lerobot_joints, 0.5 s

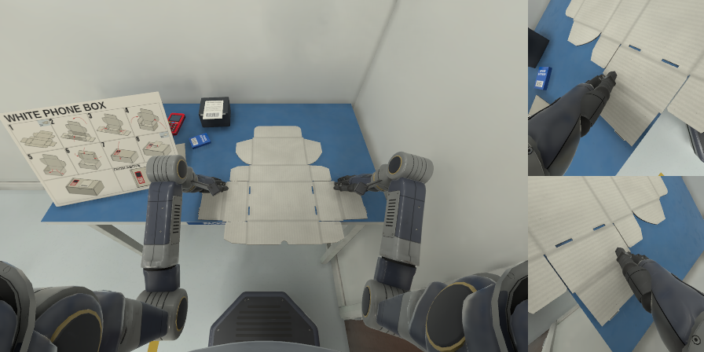R joints 37 17 -20 96 17 -98 -35, 429 -300 823, -30 -13 -95, 88 36 -32, 29, tips 55 104 74, 27 142 100, 4 153 101, -17 145 97, -40 123 85. L joints 3 12 -2 102 7 -97 -20, 425 187 824, -30 12 -95, -88 35 33, 30, tips 56 -104 74, 27 -144 97, 4 -154 101, -18 -145 98, -39 -121 88. Torso joints 594. Base. Head 0 55. Camera 105 0 1444, 57 0 -82, 0 -100 0
{"right_j1.pos": 36.6, "right_j2.pos": 17.5, "right_j3.pos": -19.7, "right_j4.pos": 96.4, "right_j5.pos": 16.9, "right_j6.pos": -97.6, "right_j7.pos": -34.9, "right_grip.pos": 30, "right_thumb_x.pos": 55.3, "right_thumb_y.pos": 103.7, "right_thumb_z.pos": 74.3, "right_index_x.pos": 26.7, "right_index_y.pos": 141.5, "right_index_z.pos": 99.6, "right_middle_x.pos": 4.2, "right_middle_y.pos": 153.3, "right_middle_z.pos": 101.2, "right_ring_x.pos": -17.4, "right_ring_y.pos": 145.1, "right_ring_z.pos": 97.5, "right_little_x.pos": -39.9, "right_little_y.pos": 122.7, "right_little_z.pos": 85.3, "left_j1.pos": 3.1, "left_j2.pos": 12.5, "left_j3.pos": -2.5, "left_j4.pos": 101.5, "left_j5.pos": 7.2, "left_j6.pos": -97.0, "left_j7.pos": -20.4, "left_grip.pos": 32, "left_thumb_x.pos": 55.8, "left_thumb_y.pos": -103.5, "left_thumb_z.pos": 74.2, "left_index_x.pos": 27.0, "left_index_y.pos": -143.6, "left_index_z.pos": 97.0, "left_middle_x.pos": 4.1, "left_middle_y.pos": -154.1, "left_middle_z.pos": 101.3, "left_ring_x.pos": -17.6, "left_ring_y.pos": -145.0, "left_ring_z.pos": 97.7, "left_little_x.pos": -39.2, "left_little_y.pos": -120.7, "left_little_z.pos": 88.1, "t1.pos": 593.9, "forward.pos": 0.0, "left.pos": 0.0, "turn_left.pos": 0.0, "pan.pos": 0.0, "tilt.pos": 55.0}

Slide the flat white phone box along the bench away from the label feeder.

{"right_j1.pos": 38.2, "right_j2.pos": 14.6, "right_j3.pos": -18.8, "right_j4.pos": 104.0, "right_j5.pos": 16.3, "right_j6.pos": -103.9, "right_j7.pos": -35.5, "right_grip.pos": 26, "right_thumb_x.pos": 55.5, "right_thumb_y.pos": 103.7, "right_thumb_z.pos": 74.1, "right_index_x.pos": 26.5, "right_index_y.pos": 143.6, "right_index_z.pos": 96.7, "right_middle_x.pos": 5.4, "right_middle_y.pos": 147.3, "right_middle_z.pos": 107.0, "right_ring_x.pos": -17.4, "right_ring_y.pos": 145.2, "right_ring_z.pos": 97.3, "right_little_x.pos": -40.0, "right_little_y.pos": 122.4, "right_little_z.pos": 85.8, "left_j1.pos": 3.5, "left_j2.pos": 10.1, "left_j3.pos": -2.3, "left_j4.pos": 108.4, "left_j5.pos": 7.4, "left_j6.pos": -102.7, "left_j7.pos": -20.5, "left_grip.pos": 29, "left_thumb_x.pos": 55.8, "left_thumb_y.pos": -103.5, "left_thumb_z.pos": 74.1, "left_index_x.pos": 27.1, "left_index_y.pos": -143.7, "left_index_z.pos": 96.9, "left_middle_x.pos": 5.9, "left_middle_y.pos": -149.4, "left_middle_z.pos": 106.6, "left_ring_x.pos": -18.1, "left_ring_y.pos": -145.2, "left_ring_z.pos": 97.1, "left_little_x.pos": -40.0, "left_little_y.pos": -122.9, "left_little_z.pos": 84.9, "t1.pos": 593.8, "forward.pos": 0.0, "left.pos": 0.1, "turn_left.pos": 0.0, "pan.pos": -0.1, "tilt.pos": 55.0}
